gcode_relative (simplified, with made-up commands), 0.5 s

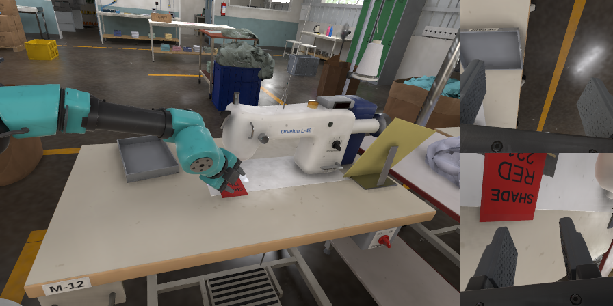R 966 -262 868, 65 25 -72, 66 28 70, 45. L 617 201 1192, 0 0 -100, 18 98 0, 94. Camera 682 -770 1281, 40 77 -49, 90 -42 9

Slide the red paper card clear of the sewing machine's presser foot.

T1 G91 G1 X19.8 Y18.2 Z-20.0 A3.2 B-7.5 C-3.9 S45.4
